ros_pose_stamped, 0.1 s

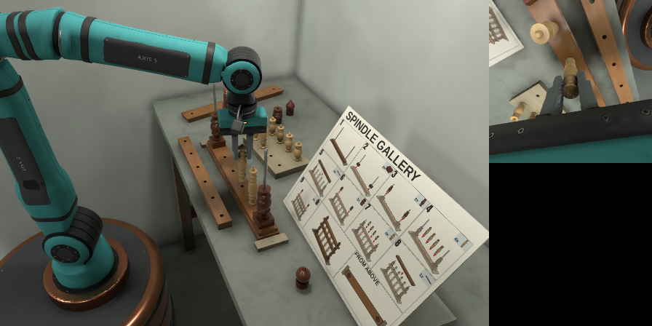R 555 -93 137, 0 0 -100, -100 7 0, 21. Camera 413 -864 718, 15 78 -61, 98 -19 0
pose: {position: {x: 0.5550, y: -0.0925, z: 0.1375}, orientation: {x: 0.681, y: -0.733, z: -0.001, w: 0.001}}
gripper: {position: 0.0213}

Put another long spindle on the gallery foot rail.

pose: {position: {x: 0.5549, y: -0.0926, z: 0.1323}, orientation: {x: 0.681, y: -0.733, z: 0.000, w: 0.000}}
gripper: {position: 0.0003}
